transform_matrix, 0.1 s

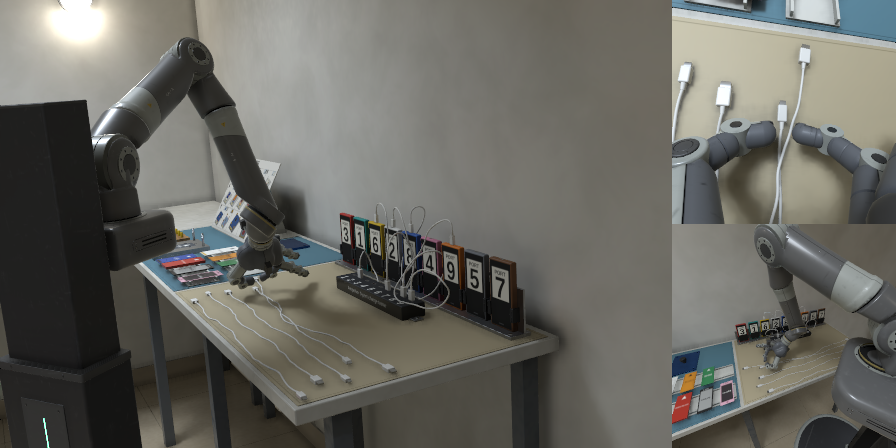R 537 -6 32, 49 46 -74, 78 -61 14, 15, tips 0 -20 158, 30 125 157, 0 18 161, -30 124 157. Base. Camera -991 -1081 537, 86 47 -19, 46 -88 -7
matrix: 0.384 0.783 0.489 0.537 0.645 -0.606 0.465 -0.006 0.660 0.137 -0.738 0.032; gripper: 0.015; thumb: 0.000 -0.020 0.158; index: 0.030 0.125 0.157; middle: 0.000 0.018 0.161; ring: -0.030 0.124 0.157
base: 0.000 0.000 0.000

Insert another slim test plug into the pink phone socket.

matrix: 0.386 0.782 0.490 0.546 0.646 -0.608 0.462 0.001 0.659 0.138 -0.739 0.016; thumb: 0.000 -0.020 0.157; index: 0.030 0.124 0.158; middle: 0.000 0.018 0.160
